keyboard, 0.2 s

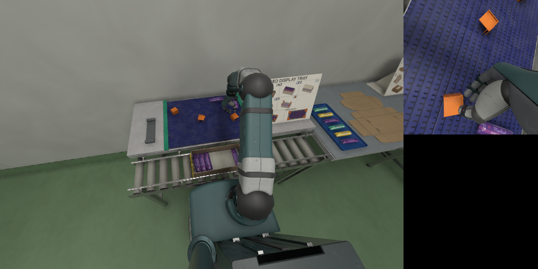R 210 679 659, 58 81 -10, -77 59 24, 17, tips 15 31 124, 21 63 125, 4 63 125. Base. Head -7 56. Camera 1610, 0 83 56, 100 0 0

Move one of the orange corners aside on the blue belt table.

> d1 k3 e3 x1
